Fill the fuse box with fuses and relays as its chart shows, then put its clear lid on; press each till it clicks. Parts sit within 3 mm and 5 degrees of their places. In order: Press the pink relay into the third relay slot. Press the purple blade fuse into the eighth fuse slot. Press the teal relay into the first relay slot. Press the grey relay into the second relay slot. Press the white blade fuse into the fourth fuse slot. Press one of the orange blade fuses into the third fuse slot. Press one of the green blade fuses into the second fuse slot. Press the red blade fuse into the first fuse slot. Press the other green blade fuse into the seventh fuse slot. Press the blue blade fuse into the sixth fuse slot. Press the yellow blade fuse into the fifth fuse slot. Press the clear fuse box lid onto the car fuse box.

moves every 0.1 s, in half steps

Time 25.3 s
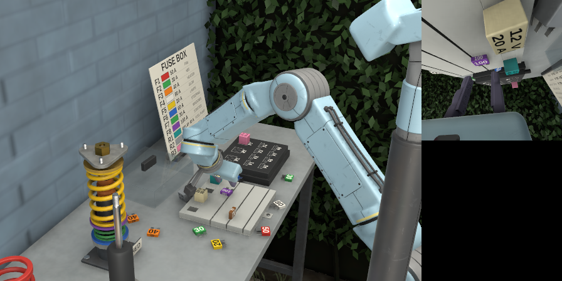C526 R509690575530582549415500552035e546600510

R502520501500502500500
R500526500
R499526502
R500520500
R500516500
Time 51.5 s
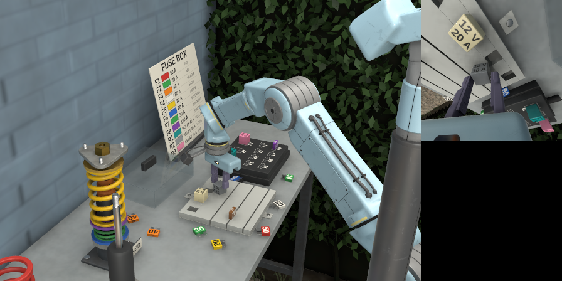C526 R505693579500600499434500575034e543608516

R500488500
R500476500
R500466500503500497503
R501466503516500481500
R501474503530500463500
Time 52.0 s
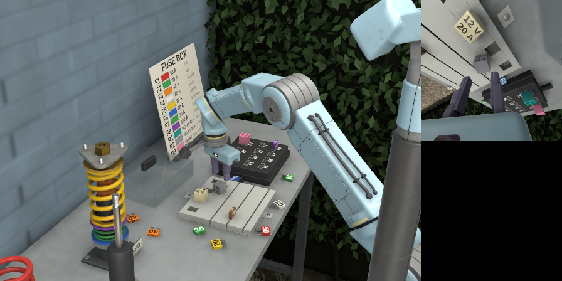C526 R505686579509599508434500575037e542605512

R500490500539500451500
R501502503543500448500
R499512502536500459500
R499518502527500472500
R502518501513500484500
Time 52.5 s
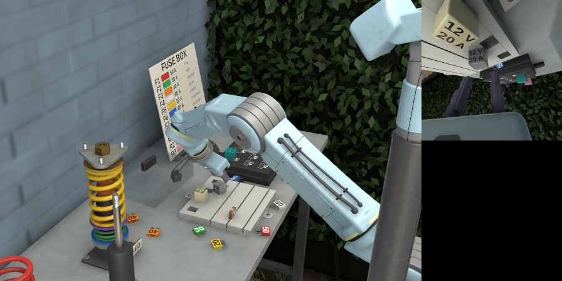C526 R505687579542583537434500575037e524611498

R500514500
hold
R500502500
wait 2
R501506498
R501512498500498500500e503500503
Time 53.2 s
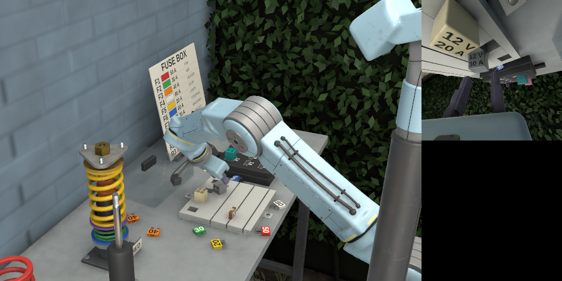C526 R506689579543582537434500575037e522613497

R499520497e501502503
R501524498502498501500e497506503
R499526497
R501522498500498500500
R500516500
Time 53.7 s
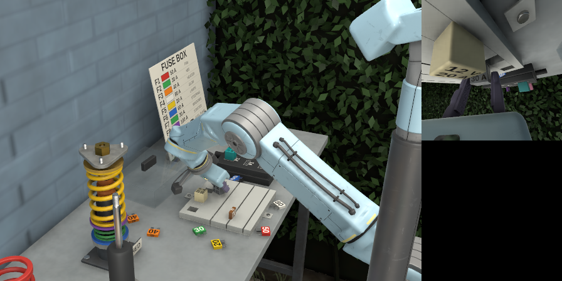C526 R506695579542582539433500574037e521615498

R500508500
R501504498
hold
hold
R500498500500500500463
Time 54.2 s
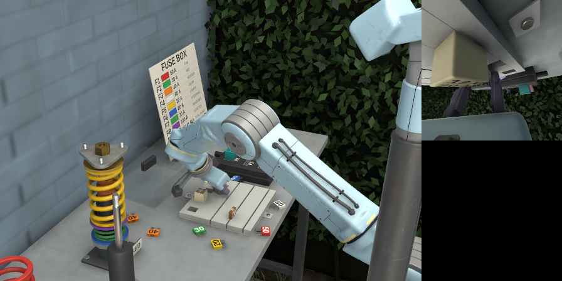C526 R506696579542582539433500574037e521615498

hold
R500500500
hold
hold
hold
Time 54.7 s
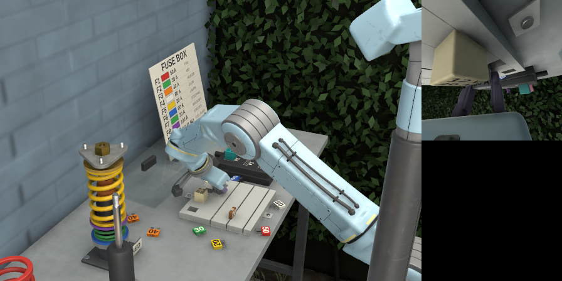C526 R506696579542582539433500574027e521615498

hold
hold
R500494500
R500486500
R500468504501502503500
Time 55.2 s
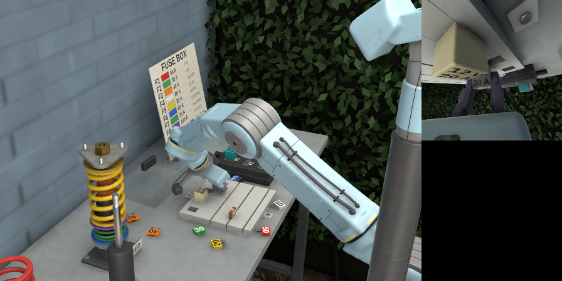C526 R506694579542582539433500574027e522614498

R504452512504504510500
R511438532509512530500
R516436552515518547500
R521446565515524558500
R522458567513526564500
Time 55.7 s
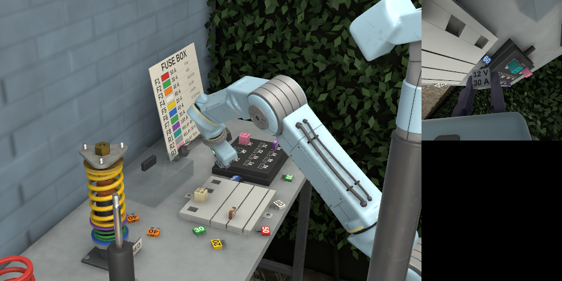C526 R509679591516589543452469582027e534603501

R523468570509528568500
R523476570504528569500
R524482573500528569500
R522488572493528571500
R523492570489526569500
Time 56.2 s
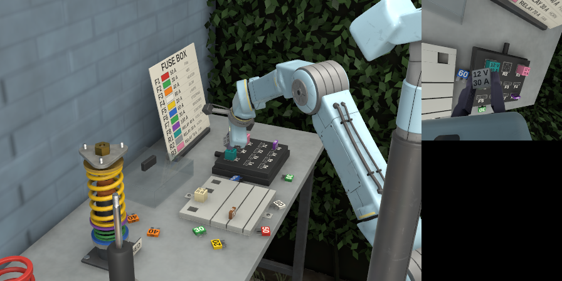C526 R515674610470585543502455589027e557599517

R524498568485524567500
R522502567479520567500
R524510568475518567500
R525522566472516562500
R523532559473514556500
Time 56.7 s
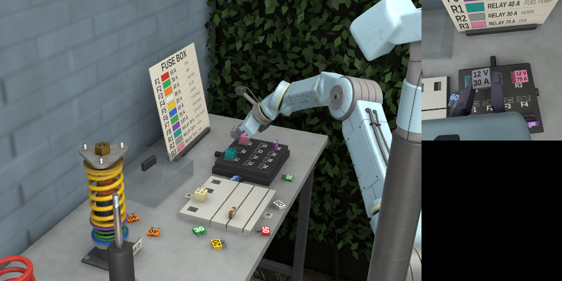C526 R521676628432565535537489592027e582614537

R515542538482508538500
R508542518492502519500
R500530504
R502522501
hold
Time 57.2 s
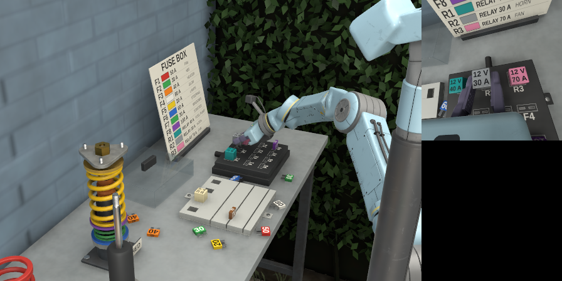C526 R523685632425557533540500592027e589627544

R500504500
hold
hold
R500504500
R498508499
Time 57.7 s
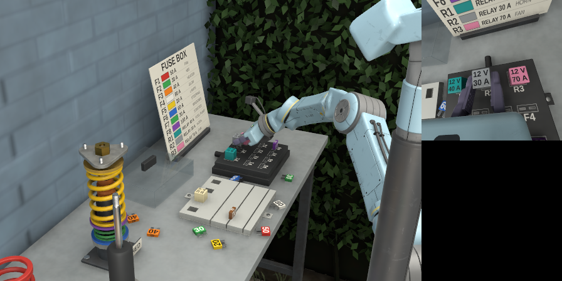C526 R523685632425557533540500592027e589627544

R498510499
R501512498
R502512501
R500510500
R500510500
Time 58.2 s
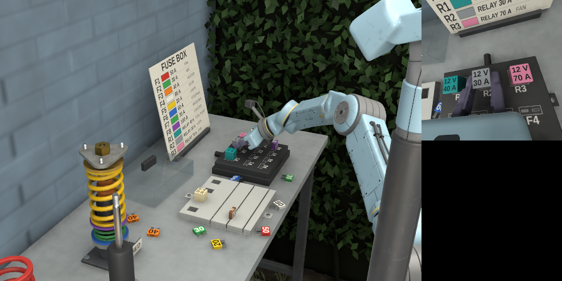C526 R522688632425557533540500592027e589629545

R500512500
R500514500
R500516500e509512504
R500516500e507510503
hold
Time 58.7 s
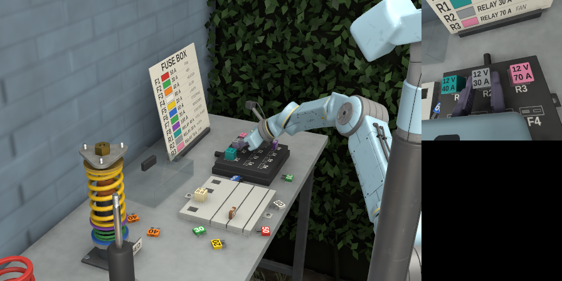C526 R522689632424557533540500592027e591630545

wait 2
R500518500
R500524500
R500530500
R500534500499500497500
R500538500
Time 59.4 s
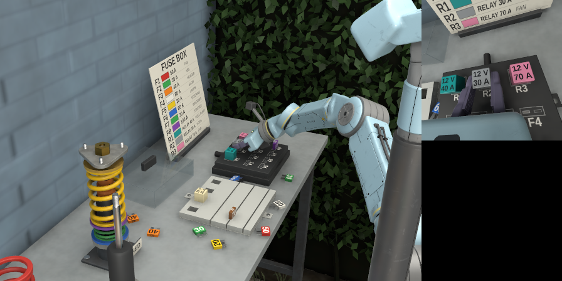C526 R523689632424555533540500592027e591631546

R500544500
R500548500
R500552500
hold
hold
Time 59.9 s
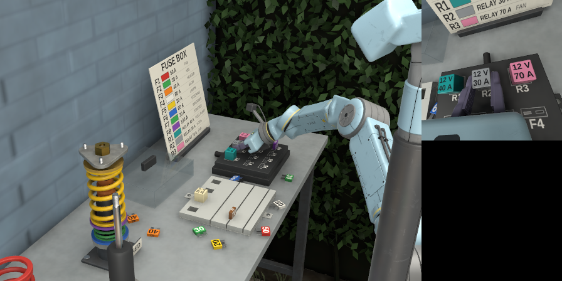C526 R523691632423555533540501592027e592632546

R500522500
R500504500499500493510
R500500500500500494507
hold
hold
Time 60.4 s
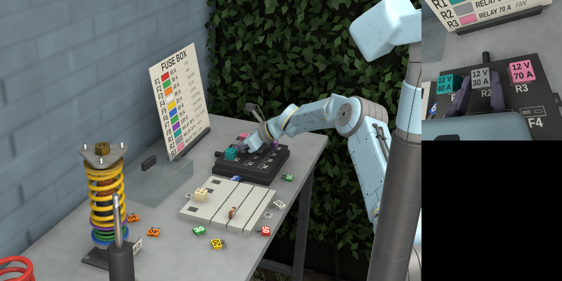C526 R523691632425557533540500591034e591631546

hold
R499498502
R501498503
R503502503
hold
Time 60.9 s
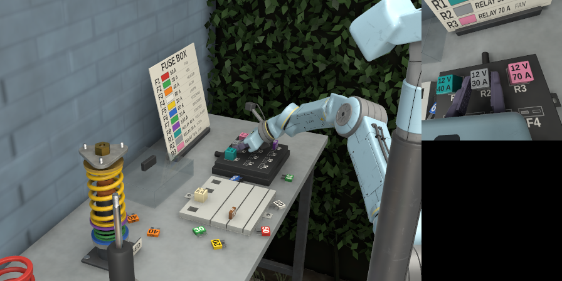C526 R523691632425557533540499592034e590631546

hold
hold
R500494500
R500484500
R500468500
R501460492494500498495
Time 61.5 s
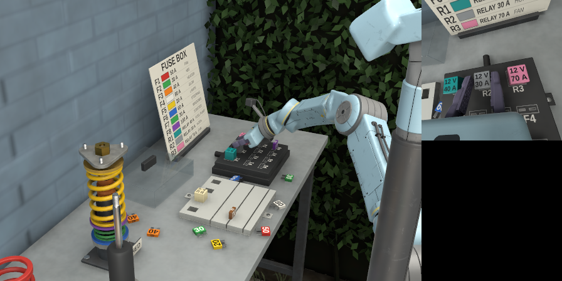C526 R523686632425557533540500592034e590629545

R515470459481504488500
R528490425466510477500
R539500406459516468500
R542506398456520465500
R545508395457522463500
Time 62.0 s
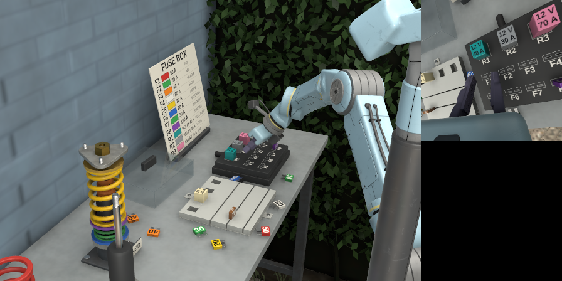C526 R532684610446582518554517582029e582608532

R547510396458522461500
R545510395460524460500
R545510395464526457500e450460447
R546514393466526456500
R546516398469526455500
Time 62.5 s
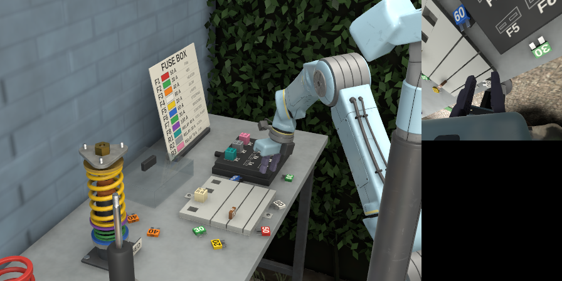C526 R545687582484599496578516560029e569595517

R541516405473524456500
R536518417477522460500
R527522440484516470500
R516524461491510481500
R508522481
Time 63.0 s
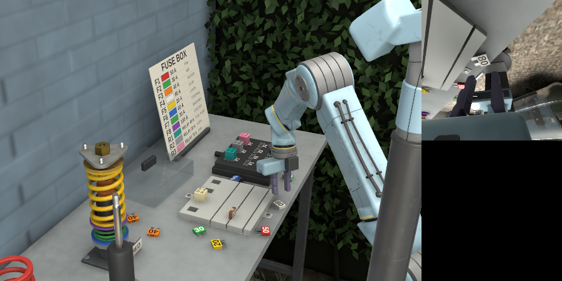C526 R553692565509598482589500546029e558593510

R502514494
R501508498
hold
hold
hold
R499506502500498500500
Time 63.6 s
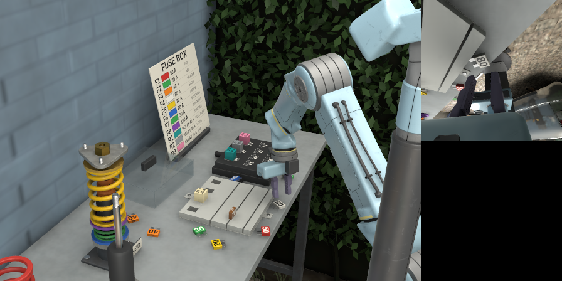C526 R553694565509598482589500546029e557594510

R499512502500494500500
R497518501498490499500
R497524501500488500500
R498526504500492500500
R499522502
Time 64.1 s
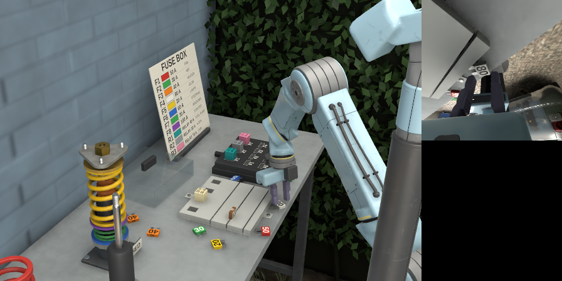C526 R552699565511598482585500552029e556596513

R500516500
R500508500
R498504499
hold
hold
R498500499500500500489
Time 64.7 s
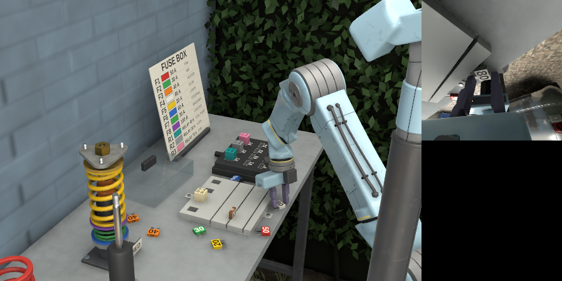C526 R552701565511598482585500552029e555598514

hold
hold
hold
hold
hold
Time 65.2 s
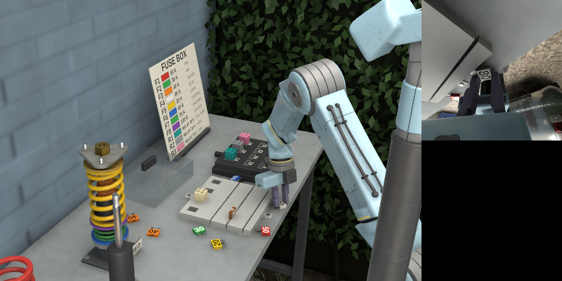C526 R552701565511598482585500552021e555598514

R500500500500500500496
hold
hold
R500494500
R500486500
R500472500502496501500e511484489
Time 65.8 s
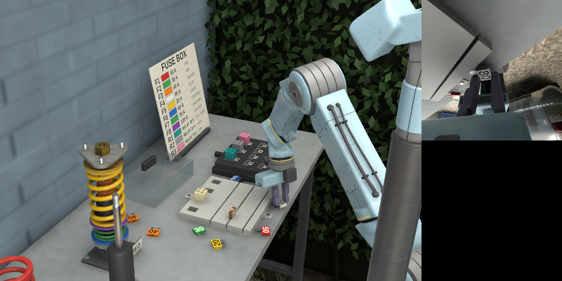C526 R552700565511598482585500552021e556597513

R496462498502488501500e513478484
R484466496501466503500e510478480
R471476492502442505500
R465486490505430504500
R464492492505426504500
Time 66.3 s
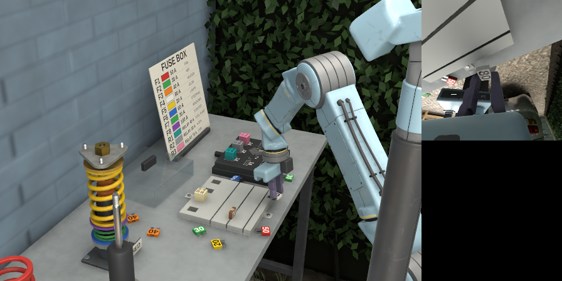C526 R547692563513599489558501581021e558591508

R464496492504426502500
R464496492502428501500
R463498489501428498500
R466502493502428496500
R466504493502428494500
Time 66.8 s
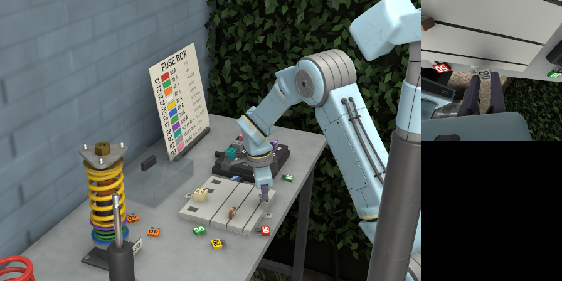C526 R537692561517599502492499600021e557589504

R467506491500432494500
R475516492500452496500
R488524497499474497500
R496520498501488498500
R498512499e501504507
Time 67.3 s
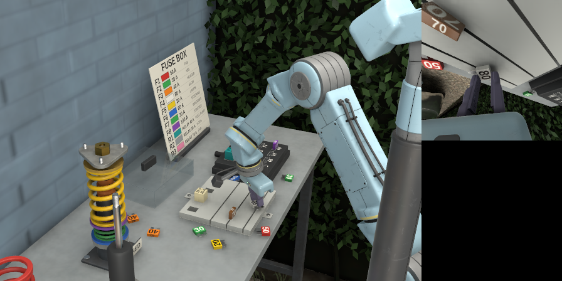C526 R532696560519598510454500589021e554591504

hold
R502504501
R500502500
hold
hold
R500500500500500500510
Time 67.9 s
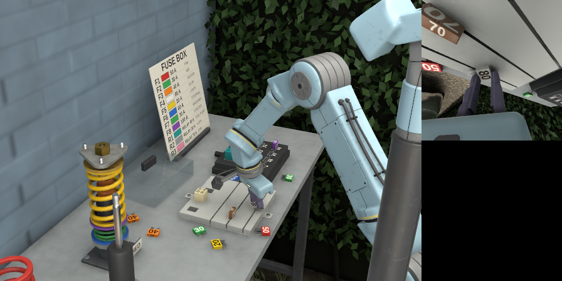C526 R531697560519598510454500589021e554591505

R500498500500500500507
R498498504
R498498506
hold
hold
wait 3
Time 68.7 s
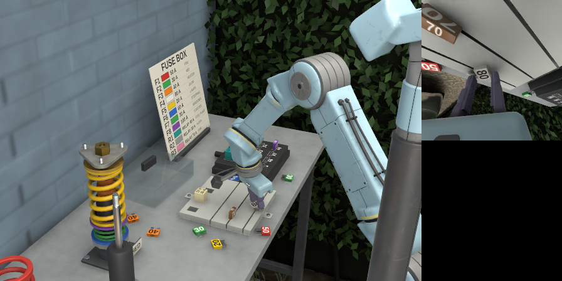C526 R531696560519598510454500589028e554591505

R500494500
R500486500500502500507
R500474500498508499500
R500468500496516500500
R505472498492538499500
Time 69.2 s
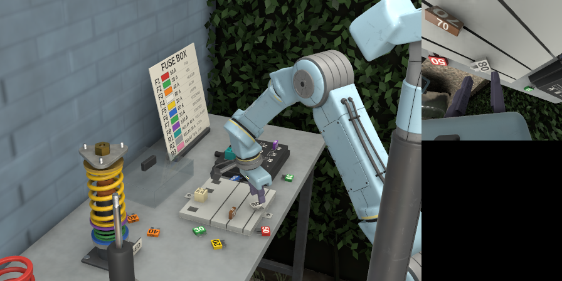C526 R531690560519598506464502593035e555590504

R507480499488560497500
R505488498486570492500
R508492497487572490500
R508494497488572487500
R508494497488572482500
